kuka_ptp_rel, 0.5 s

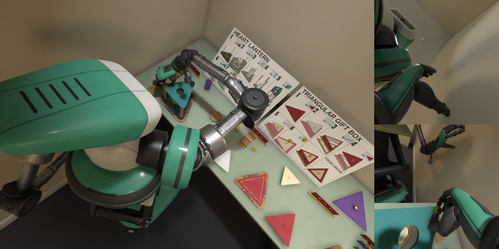R joints 104 44 -102 103 126 -60 -64, 427 -46 131, 2 1 -100, -35 94 1, 12, tips 19 29 107, 17 66 108, 6 44 71, -10 41 65, -21 40 58. L joints -54 14 1 133 20 87 -73, 223 304 240, 53 65 54, 3 62 -78, 96, tips 15 12 123, 21 -106 124, 4 -106 125, -13 -107 122, -28 -104 102. Torso joints 238. Base. Camera -99 -195 945, 40 0 -92, 22 -97 10

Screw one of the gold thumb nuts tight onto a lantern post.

R: GRIP(4.1)
R: SET_thumb({thumb_x -12.9, thumb_y 6.2, thumb_z 0.5})
R: SET_index({index_x 11.8, index_y -8.4, index_z -0.3})
